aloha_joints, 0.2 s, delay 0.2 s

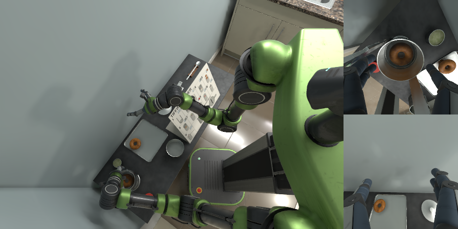R joints 8 -7 138 28 -70 90, 557 -276 1101, 77 -35 -53, -42 -91 0, 126, tips 0 -73 145, 12 72 147, -12 72 147. L joints -6 24 86 37 -92 117, 620 102 925, 0 0 -100, 25 -97 0, 108, tips 0 64 145, 12 -61 146, -12 -61 146. Torso joints 658. Base. Camera 316 123 1937, 6 -38 -92, -100 -5 -4
[-0.096, 0.415, 1.492, 0.649, -1.612, 2.043, 0.86, 0.000, 0.064, 0.145, 0.012, -0.061, 0.146, -0.012, -0.061, 0.146, 0.146, -0.120, 2.410, 0.481, -1.225, 1.563, 1.00, 0.000, -0.073, 0.145, 0.012, 0.072, 0.147, -0.012, 0.072, 0.147, 0.658, 0.000, 0.000, 0.000]

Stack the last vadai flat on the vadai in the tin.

[-0.108, 0.410, 1.528, 0.566, -1.612, 2.062, 0.93, 0.000, 0.068, 0.146, 0.012, -0.067, 0.146, -0.012, -0.066, 0.146, 0.146, -0.120, 2.410, 0.481, -1.225, 1.563, 1.00, 0.000, -0.072, 0.145, 0.012, 0.072, 0.147, -0.012, 0.072, 0.147, 0.658, 0.000, 0.000, 0.000]
